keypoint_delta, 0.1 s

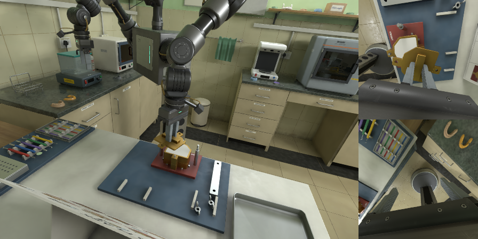R -444 240 941, 0 100 0, -57 0 82, 110. L 5 372 555, -3 100 -3, -59 -4 -81, 20. Base. Camera 526, 4 48 88, 100 -9 0

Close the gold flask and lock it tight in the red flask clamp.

R500500500500500500500500500 L525500517522502517489499491 B500500500
